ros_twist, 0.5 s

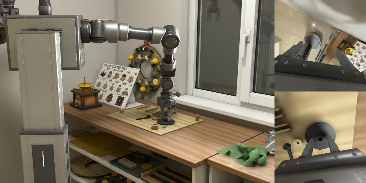R 231 -632 41, 0 0 -100, -75 -66 0, 44. L 409 307 563, -1 0 -100, 79 -61 -1, 110. Base. Camera -1752 -443 666, 97 -1 -23, -1 -100 -1

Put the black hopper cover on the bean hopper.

right_twist: {linear: {x: 0.000, y: 0.000, z: -0.015}, angular: {x: 0.00, y: 0.00, z: 0.00}}
right_gripper: {position: 0.044}
left_twist: {linear: {x: 0.000, y: 0.000, z: 0.000}, angular: {x: 0.00, y: 0.00, z: 0.00}}
left_gripper: {position: 0.110}
cmd_vel: {linear: {x: 0.000, y: 0.000}, angular: {z: 0.000}}
